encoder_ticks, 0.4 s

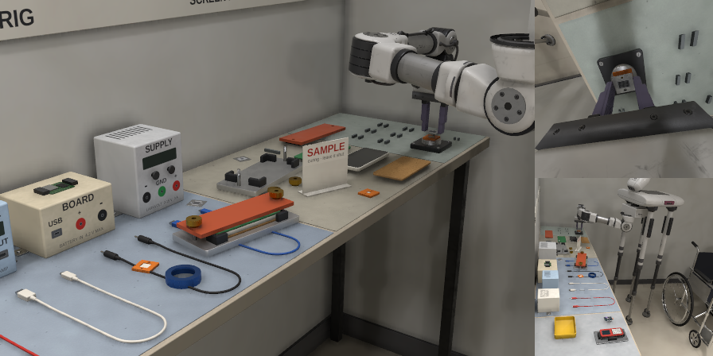R joints 31 95 93 85 -95 -88 -5, 406 -555 53, 1 -1 -100, 93 -36 1, 34. Torso joints 578. Base. Camera 348 1233 524, 26 -91 -33, -96 -27 -1
2400,3133,3105,3019,970,1052,1992,34,578,0,0,2048

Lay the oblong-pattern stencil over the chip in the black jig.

2397,3123,3111,3021,979,1059,1987,33,578,0,0,2048
